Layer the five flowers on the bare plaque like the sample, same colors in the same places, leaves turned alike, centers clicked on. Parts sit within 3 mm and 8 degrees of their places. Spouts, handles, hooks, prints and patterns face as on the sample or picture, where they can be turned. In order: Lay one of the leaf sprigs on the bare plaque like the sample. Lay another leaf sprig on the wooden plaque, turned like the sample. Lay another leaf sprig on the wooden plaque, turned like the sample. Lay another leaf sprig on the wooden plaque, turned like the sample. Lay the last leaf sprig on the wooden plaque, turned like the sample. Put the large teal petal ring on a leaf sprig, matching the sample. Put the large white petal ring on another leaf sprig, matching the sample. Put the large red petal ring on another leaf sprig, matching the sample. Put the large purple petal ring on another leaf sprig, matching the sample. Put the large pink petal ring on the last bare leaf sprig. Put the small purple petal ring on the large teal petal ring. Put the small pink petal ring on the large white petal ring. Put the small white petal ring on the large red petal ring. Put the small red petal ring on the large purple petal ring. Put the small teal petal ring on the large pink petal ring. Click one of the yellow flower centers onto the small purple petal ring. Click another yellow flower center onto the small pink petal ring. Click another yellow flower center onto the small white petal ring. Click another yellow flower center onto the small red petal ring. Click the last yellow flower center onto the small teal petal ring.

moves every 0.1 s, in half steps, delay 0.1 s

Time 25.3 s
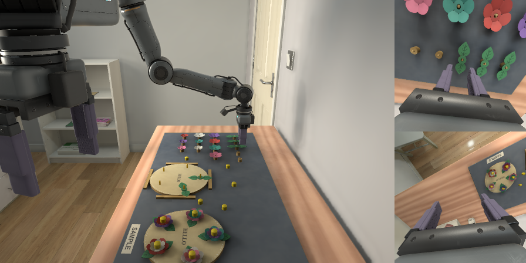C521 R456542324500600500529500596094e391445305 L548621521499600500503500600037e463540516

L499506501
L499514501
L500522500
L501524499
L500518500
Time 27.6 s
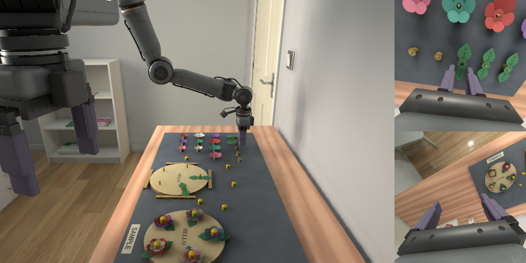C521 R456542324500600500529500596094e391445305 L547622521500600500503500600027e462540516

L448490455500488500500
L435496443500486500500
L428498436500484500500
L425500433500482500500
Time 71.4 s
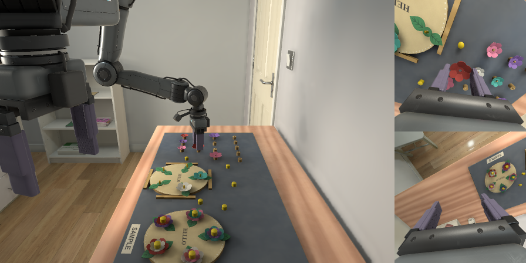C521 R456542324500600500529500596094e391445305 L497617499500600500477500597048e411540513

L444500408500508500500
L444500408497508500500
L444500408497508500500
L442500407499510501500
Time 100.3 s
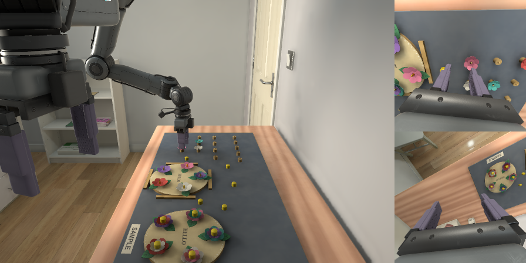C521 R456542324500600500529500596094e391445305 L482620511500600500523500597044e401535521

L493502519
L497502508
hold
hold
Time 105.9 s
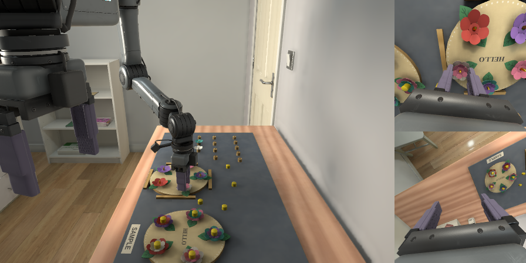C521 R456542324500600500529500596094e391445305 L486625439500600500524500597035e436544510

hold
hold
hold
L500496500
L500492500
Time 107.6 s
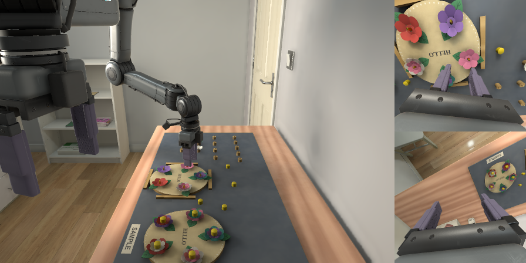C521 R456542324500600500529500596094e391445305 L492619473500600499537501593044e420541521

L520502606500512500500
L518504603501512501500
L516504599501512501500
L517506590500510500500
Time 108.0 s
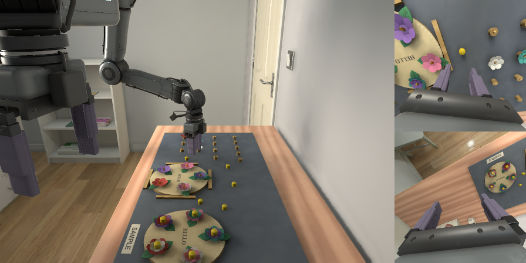C521 R456542324500600500529500596094e391445305 L496619496500600500546500589044e415540520

L512506573501508499500
L511506557501508499500
L508504539
L505502523500502500500
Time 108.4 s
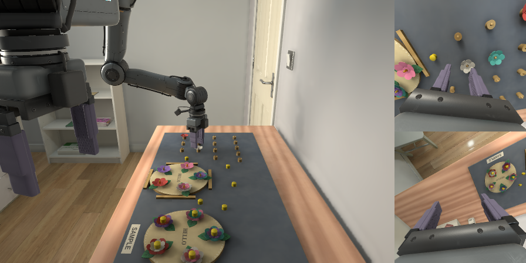C521 R456542324500600500529500596094e391445305 L498620513500600500552500585044e416541520

L501502510
hold
hold
hold
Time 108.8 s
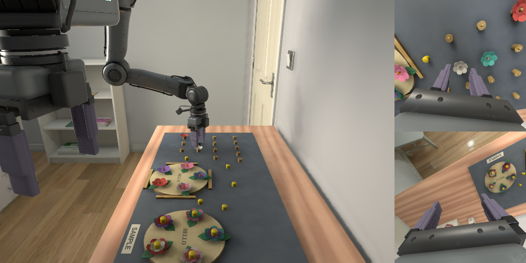C521 R456542324500600500529500596094e391445305 L499621516500600500553500585044e417541520

L499506501
L499512501
L500516500
L500516500
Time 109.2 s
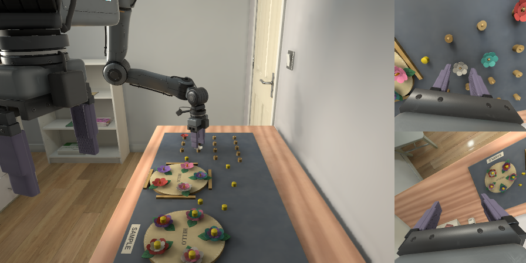C521 R456542324500600500529500596094e391445305 L499622516500600500553500585044e417541522

L500514500
L500510500
L499506499
hold
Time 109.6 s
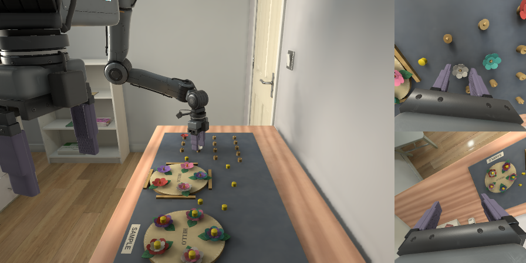C521 R456542324500600500529500596094e391445305 L499625516500600500553500585044e418540524

hold
L501500501500500500491
hold
hold
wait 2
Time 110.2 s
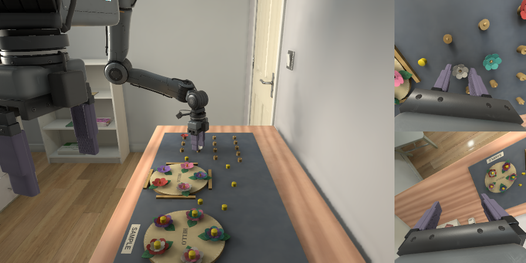C521 R456542324500600500529500596094e391445305 L499625516500600500553500585036e418540524

hold
hold
L500496500
L500490500
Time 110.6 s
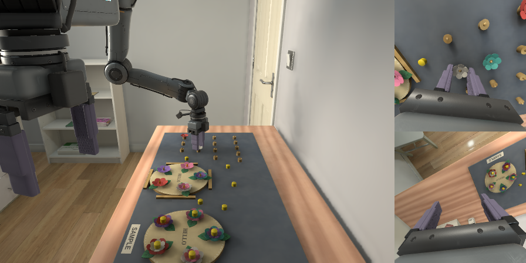C521 R456542324500600500529500596094e391445305 L499625516500600500553500585035e418540524

L499484499
L499478496
L496474490
L490476477
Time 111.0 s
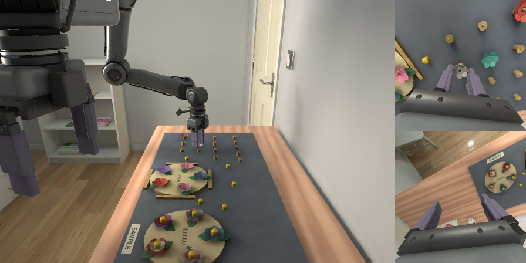C521 R456542324500600500529500596094e391445305 L499621516500600500553500585035e417541522

L477482456500498500500
L466488436500496500500
L460494420501496501500
L458498409500496500500
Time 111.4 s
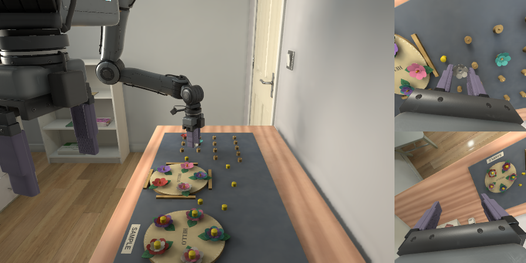C521 R456542324500600500529500596094e391445305 L493617504500600500551500586035e412540519

L454500404500496500500
L451502404500496500500
L452500403499496499500
L452500403497496500500
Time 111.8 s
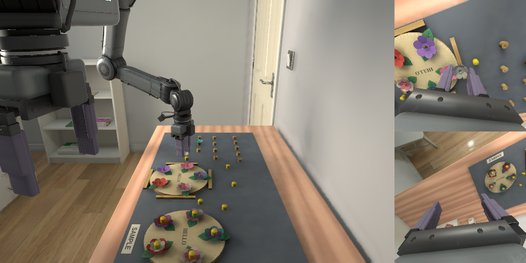C521 R456542324500600500529500596094e391445305 L484617486500600501549499587035e411537528

L452502403499496501500
L451504404500496500500
L455504411500496500500
L459508422499496501500
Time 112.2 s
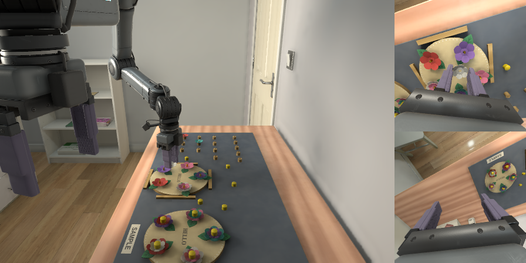C521 R456542324500600500529500596094e391445305 L473618462501600501545499589035e420538533

L465508432
L473508446
L483506464
L490504480500498500500
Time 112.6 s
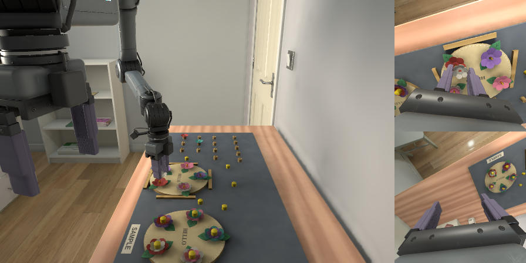C521 R456542324500600500529500596094e391445305 L466620450500600500544500590035e428541528

L495502491500498500500
hold
hold
hold
L499502501
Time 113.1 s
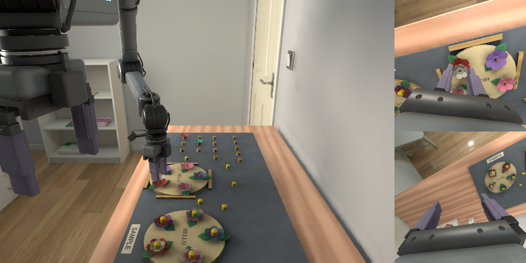C521 R456542324500600500529500596094e391445305 L465620447500600500543500590035e429542526

L499508501
L500512503
L500512500
L500514500
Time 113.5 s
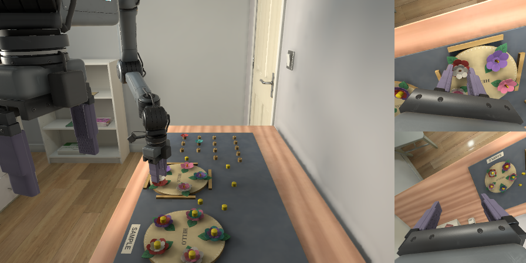C521 R456542324500600500529500596094e391445305 L465622447500600500543500590035e429542526

L500514500
L500510500
L500506500500500500509
L500504500
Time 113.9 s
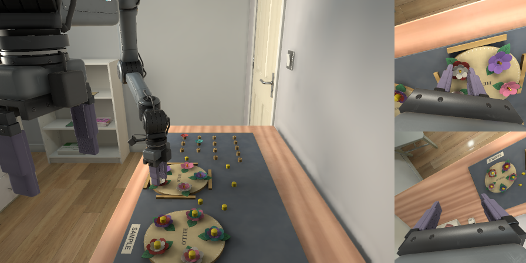C521 R456542324500600500529500596094e391445305 L465624447500600500543500590035e430542526

hold
hold
hold
hold
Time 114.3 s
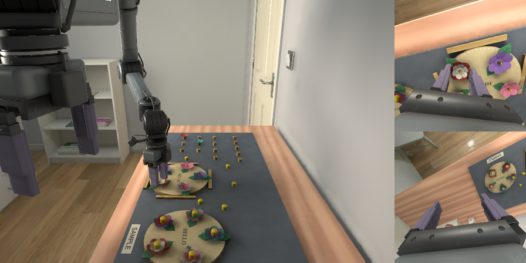C521 R456542324500600500529500596094e391445305 L465625447500600500543500590044e430542526

hold
L500496500
L500492500
L500488500
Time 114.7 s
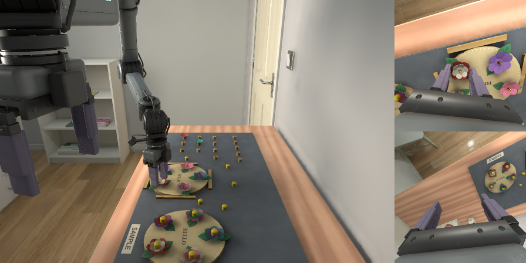C521 R456542324500600500529500596094e391445305 L465624447500600500543500590044e430542526

L500484503
L502480511
L504480526500498500500
L508486547500494500500
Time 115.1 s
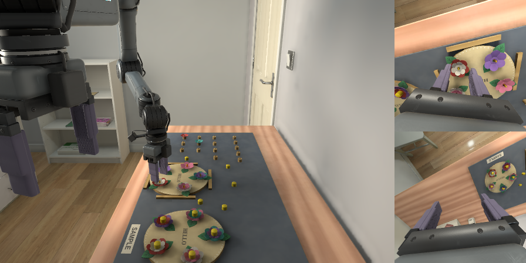C521 R456542324500600500529500596094e391445305 L465620449500600500543500590044e429541527

L511492566500490500500
L514496584500488500500
L517498596500488500500e446474538
L516500601500486500500
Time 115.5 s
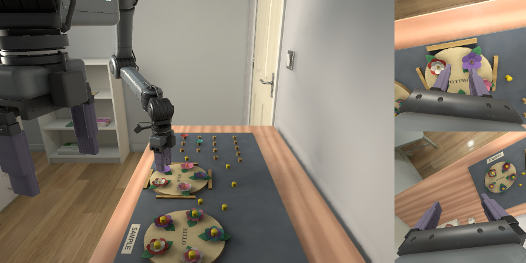C521 R456542324500600500529500596094e391445305 L467619462500600500537500593044e420538535

L518500600500486500500
L516500599500486500500
L519500599501486499500
L521500600501486499500
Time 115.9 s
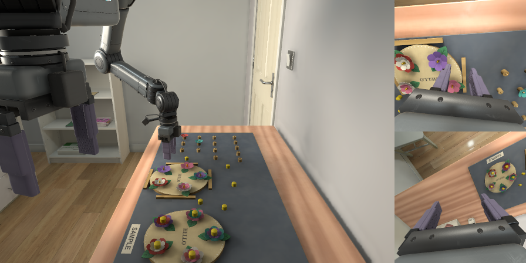C521 R456542324500600500529500596094e391445305 L471619487500600499526501597044e405532537

L519502601500486500500
L516502601500486500500e474500459
L516500601503488500500e490506463
L520498603503488500500e505512461
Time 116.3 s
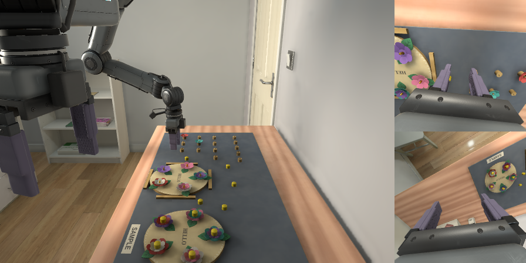C521 R456542324500600500529500596094e391445305 L474619506500600499517501599044e396531528

L518500597500486500500e516518464
L518502600500486500500
L516502601501486501500
L517502593500488500500
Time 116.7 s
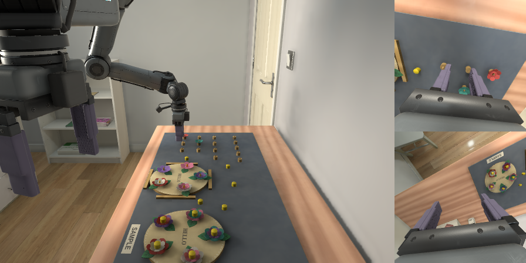C521 R456542324500600500529500596094e391445305 L478619531500600499506501600044e399534520

L514504584501488499500
L512506570503490500500
L509506554501492501500
L508504536
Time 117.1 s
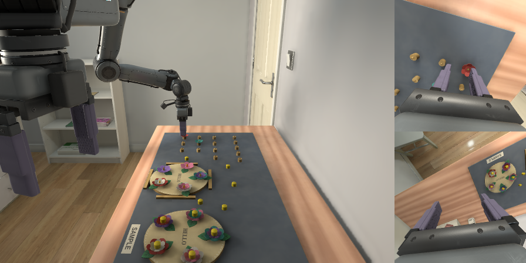C521 R456542324500600500529500596094e391445305 L481620548500600500498500600044e407537523

L503504521500498500500
L502502509
hold
hold
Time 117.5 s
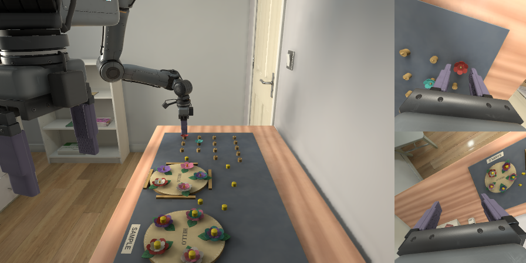C521 R456542324500600500529500596094e391445305 L482621552500600500496500600044e410538525

hold
L499506501
L497510503
L499514501
L500518500
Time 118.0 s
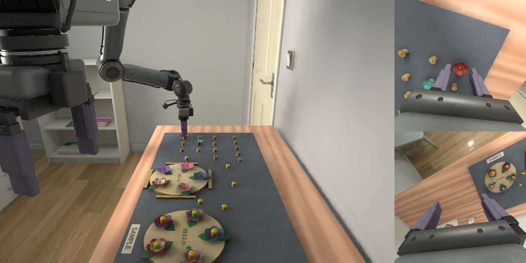C521 R456542324500600500529500596094e391445305 L482622553500600500496500600044e410537526

L499516499
L499510499
L500504500
hold
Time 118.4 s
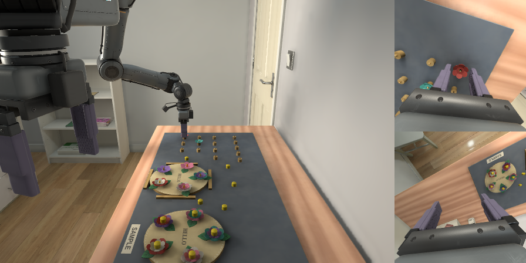C521 R456542324500600500529500596094e391445305 L482625553500600500496500600044e409537527

hold
L500500500500500500491
hold
hold
hold
